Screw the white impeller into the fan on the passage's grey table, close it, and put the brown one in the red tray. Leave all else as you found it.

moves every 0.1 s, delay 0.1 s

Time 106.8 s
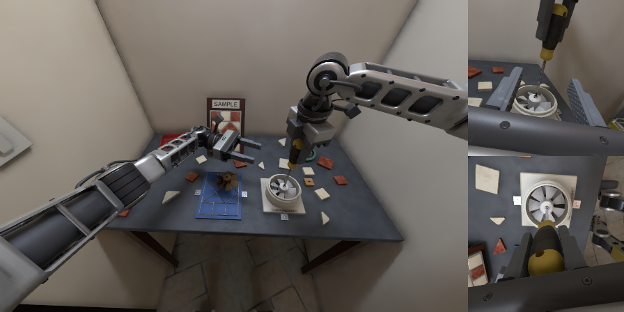C545 R545579327503600501524500403033e604531289 L519586338591500460460500409060e442569296 E500545

R501499500
R501495500500497500500
R501494501500476500500
R500496501500454499500
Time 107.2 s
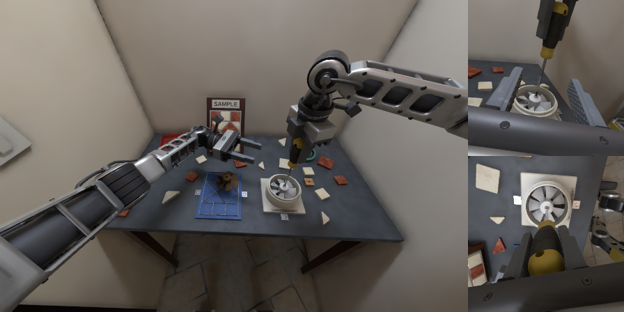C545 R545578327503600501530500404033e604531288 L519586338591500460460500409060e442569295 E500545

R499499500500443499500
R499499500500441500500
R500499500500441501500
R500500500500441500500e504498497
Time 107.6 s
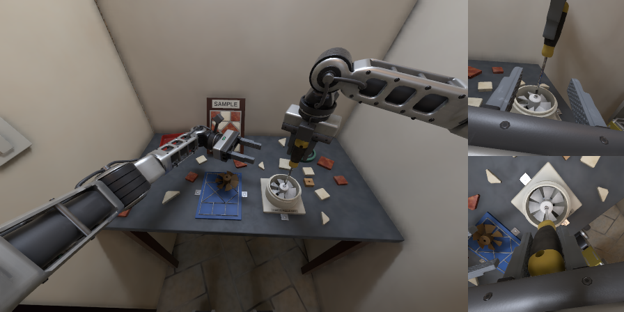C545 R545577327501600503590500457033e605531288 L519586338591500460460500409060e442569295 E500545

R499501500500441500500
R499500500500441500500
R500500500500440500500
R500499500500440500500
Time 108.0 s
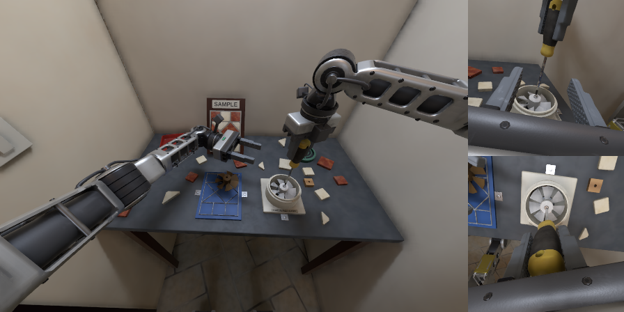C545 R544578327498600503591500540033e606531287 L519586338591500460460500409060e442569295 E500545

R499500499500441500500
R500500499500441500500
R500500499500441499500e499499501
R500499500500441499500
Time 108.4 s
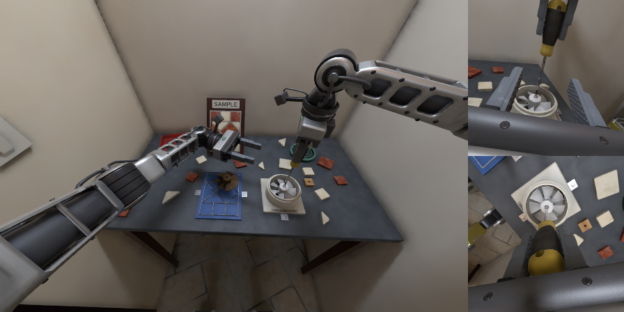C545 R544578327496600501528500596033e606532287 L519586338591500460460500409060e442569295 E500545

R500499500500440500500
R500500500499440500500
R500500499500441500500
R500500499500441500500
